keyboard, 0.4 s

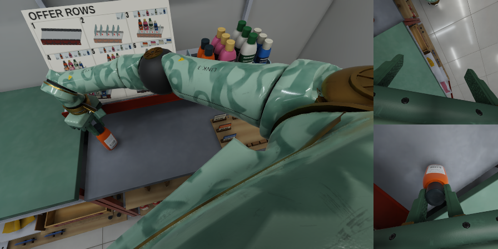R -327 519 327, 0 100 0, -21 0 -98, 29. L -474 106 -103, -1 100 0, -40 0 -92, 110. Base. Head -41 56. Camera 1456, 0 83 55, 100 0 0

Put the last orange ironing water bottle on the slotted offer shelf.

R> d7 r32 w3 q3 x29
